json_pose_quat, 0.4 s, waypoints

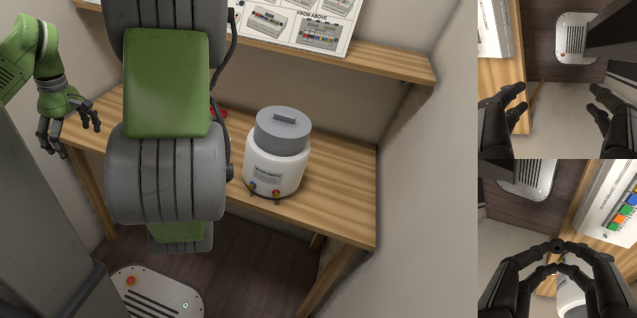R 297 -159 931, 9 -22 -97, 94 35 1, 18, tips 18 -17 146, 18 17 146, -18 6 143, -18 -6 142. L 193 182 959, 0 1 -100, -100 -1 0, 99, tips 18 58 147, 18 -58 147, -18 -57 147, -18 58 146. Base. Camera -195 -376 1442, 70 20 -68, 35 -93 8
{"right": {"position": [0.297, -0.159, 0.931], "rotation": [0.100, 0.567, 0.815, -0.065], "gripper": 0.018, "thumb": [0.018, -0.017, 0.146], "index": [0.018, 0.017, 0.146], "middle": [-0.018, 0.006, 0.143], "ring": [-0.018, -0.006, 0.142]}, "left": {"position": [0.193, 0.182, 0.959], "rotation": [0.005, -0.709, 0.705, 0.003], "gripper": 0.099, "thumb": [0.018, 0.058, 0.147], "index": [0.018, -0.058, 0.147], "middle": [-0.018, -0.057, 0.147], "ring": [-0.018, 0.058, 0.146]}, "base": [0.000, 0.000, 0.000]}

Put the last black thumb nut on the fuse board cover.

{"right": {"position": [0.297, -0.152, 0.933], "rotation": [0.102, 0.566, 0.815, -0.068], "gripper": 0.004, "thumb": [0.018, -0.005, 0.142], "index": [0.018, 0.001, 0.139], "middle": [-0.018, 0.001, 0.140], "ring": [-0.018, -0.001, 0.140]}, "left": {"position": [0.193, 0.190, 0.957], "rotation": [0.001, -0.710, 0.704, 0.001], "index": [0.018, -0.057, 0.147], "middle": [-0.018, -0.057, 0.146]}, "base": [0.000, 0.001, 0.000]}
